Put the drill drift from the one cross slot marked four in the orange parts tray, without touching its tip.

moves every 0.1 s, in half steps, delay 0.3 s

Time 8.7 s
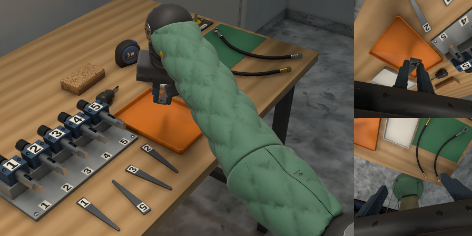C538 R544603517500600500505500600110e605566626 L491650460491594532401489505017e552614330

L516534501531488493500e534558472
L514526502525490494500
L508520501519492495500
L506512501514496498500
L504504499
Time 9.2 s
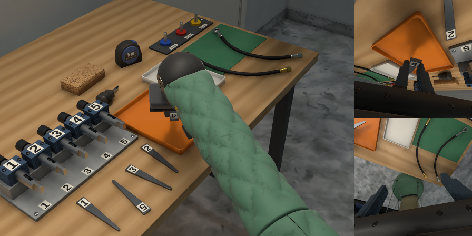C538 R544603517500600500505500600110e605566626 L496660462491581559401497490017e562630320

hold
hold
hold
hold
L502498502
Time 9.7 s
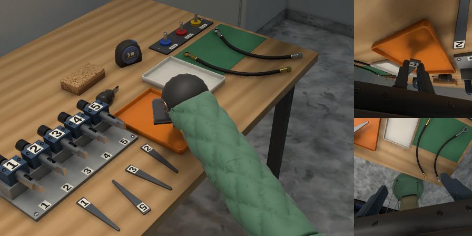C538 R544603517500600500505500600110e605566626 L497663462491574566401500486017e566635317

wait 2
L502496498
hold
L502498498
L502512498496498499500
L501528496489498498500
L501532496490500500500
L502526498492500499500
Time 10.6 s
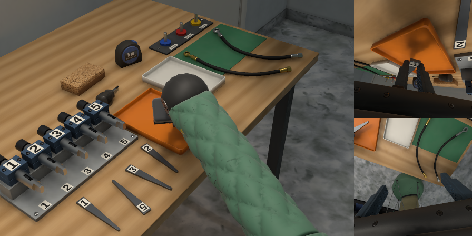C538 R544603517500600500505500600110e605566626 L497664462491575566401500486017e566636318

L502516500
L502508500496500501500
hold
L502498498
hold
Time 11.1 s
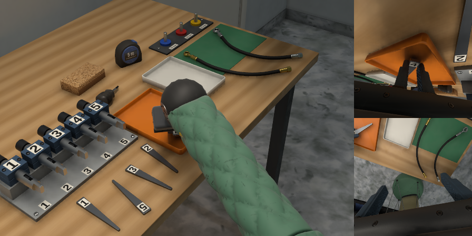C538 R544603517500600500505500600110e605566626 L497671462491579560401500485017e564636319

hold
hold
L502498500500500500519
hold
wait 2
L504494497500500500508
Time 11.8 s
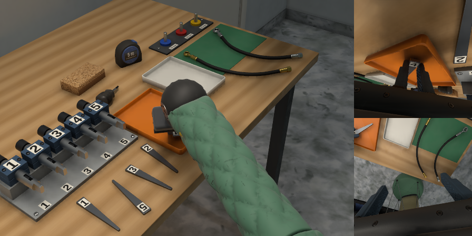C538 R544603517500600500505500600110e605566626 L497672462491580560401500486027e564636320

L504484497
L501468496500500500508e492484503
L501446494
L502426488500500500508
L505410481
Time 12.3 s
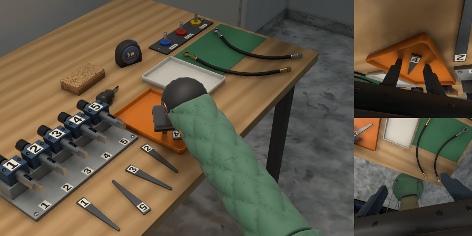C538 R544603517500600500505500600110e605566626 L497670462491580559401500486052e564636320

L504398477
L504408477e495462493
L505432481e497472494
L504460487e498486498
hold
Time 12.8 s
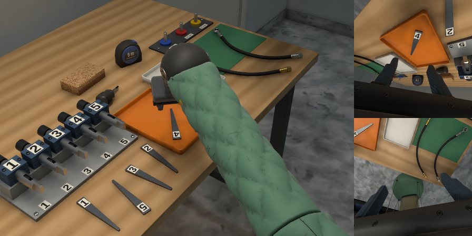C538 R544603517500600500505500600110e605566626 L498648458491580559401500486060e563627317

hold
hold
hold
hold
hold
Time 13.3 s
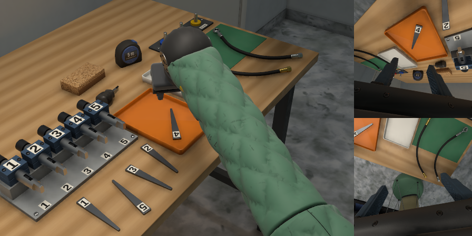C538 R544603517500600500505500600110e605566626 L498642456492580559401500486060e563622315

hold
hold
hold
hold
hold
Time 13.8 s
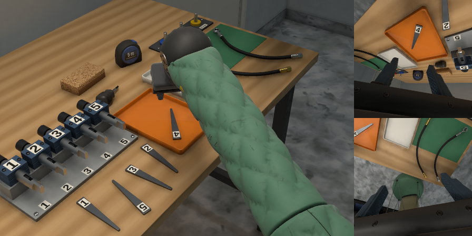C538 R544603517500600500505500600110e605566626 L498642456492580559401500486060e563622315

hold
hold
hold
hold
hold
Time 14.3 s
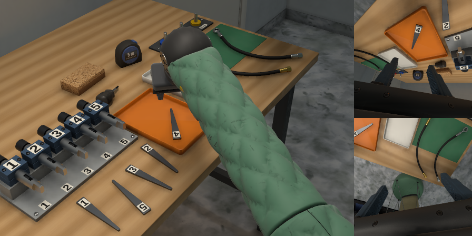C538 R544603517500600500505500600110e605566626 L498642456492580559401500486060e563622315

done
